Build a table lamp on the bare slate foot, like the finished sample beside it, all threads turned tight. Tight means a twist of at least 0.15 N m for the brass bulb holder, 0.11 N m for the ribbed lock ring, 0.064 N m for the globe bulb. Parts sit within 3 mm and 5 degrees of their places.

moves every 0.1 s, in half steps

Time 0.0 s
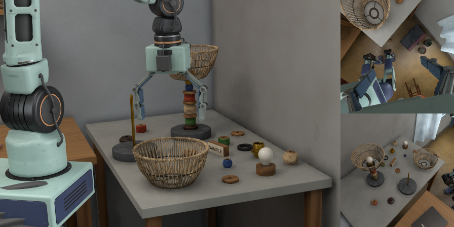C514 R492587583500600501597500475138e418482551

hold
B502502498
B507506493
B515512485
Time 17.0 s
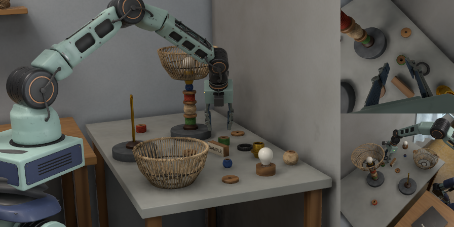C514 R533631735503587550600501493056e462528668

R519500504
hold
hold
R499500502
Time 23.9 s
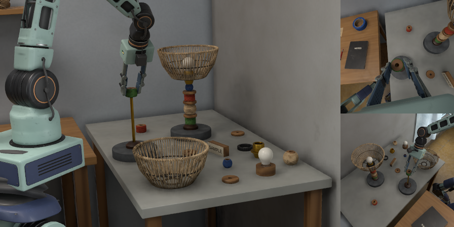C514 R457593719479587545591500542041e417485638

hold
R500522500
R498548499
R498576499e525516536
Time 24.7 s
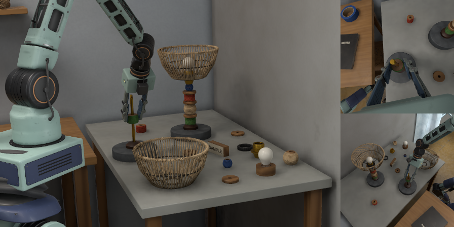C514 R457619719479586546591500542041e428492650

R498584496
R498562496497498500500
R498540496
R499520494
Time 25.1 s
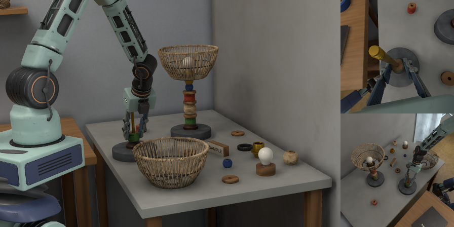C514 R457632719479586546591500542041e437498656

hold
hold
R500500500500500500500
hold
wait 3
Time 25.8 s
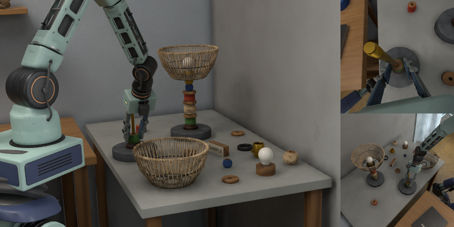C514 R458633719479586546591500542041e437498656

hold
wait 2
R500500500500500500513
hold
hold
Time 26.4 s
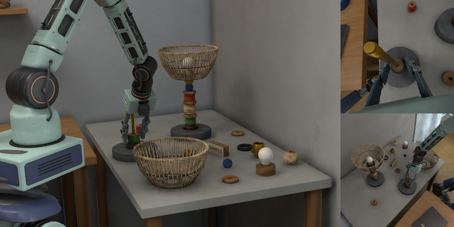C514 R457633719479586546591500542054e437498656

hold
hold
R502490494
R505476484
R517460477500502500500
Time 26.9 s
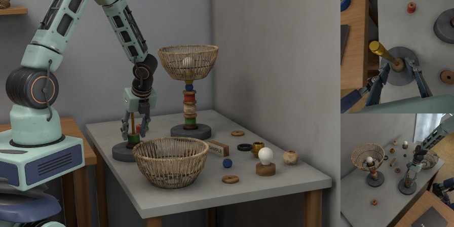C514 R458631718479586546591500542054e436497655

R532448477502504501512
R555456486503510502500
R579476501505514504500
R593496516505518504500
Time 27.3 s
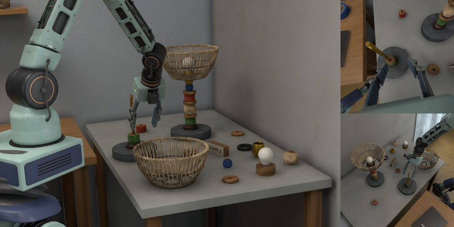C514 R469622715481585549593500536066e436495650

R598508525506520502500
R598514532509520502500
R600518536509520502500
R596518541507522500500
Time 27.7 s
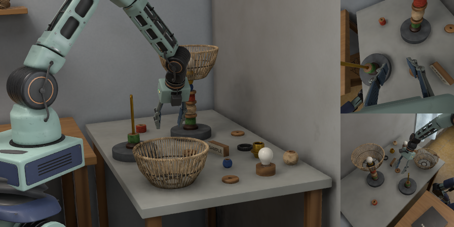C514 R488624720486582555597501524066e447503654

R592516548508522499500e540546527
R588514555510522500500
R584514565508522499500
R581512569510522497500
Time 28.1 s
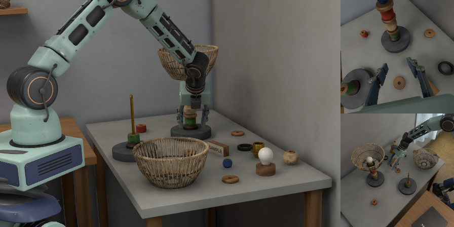C514 R511627733495579561600501507066e456514661

R577512574510520497500
R578512573510522497500
R578512573510522497500
R581510569510522497500
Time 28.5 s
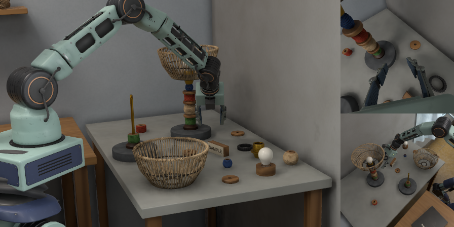C514 R528630749505575566600501492066e462527667

R583510566510522497500e519572534
R578510563510520497500
R572510558508518496500
R557506544506514495500
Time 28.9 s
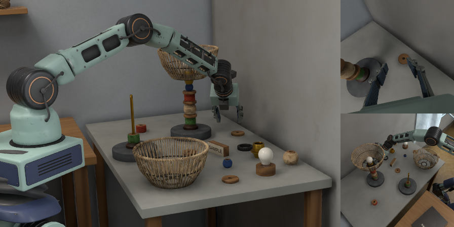C514 R545632761515571569598501478066e466544674

R539504531505508496500
R523502519
hold
hold
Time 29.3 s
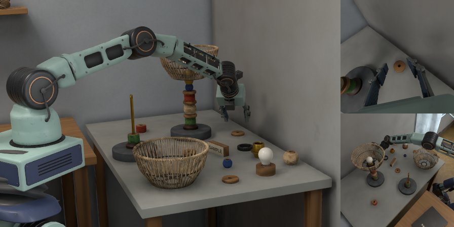C514 R550633766518570569597500475066e468552675

hold
hold
hold
hold
R502516504
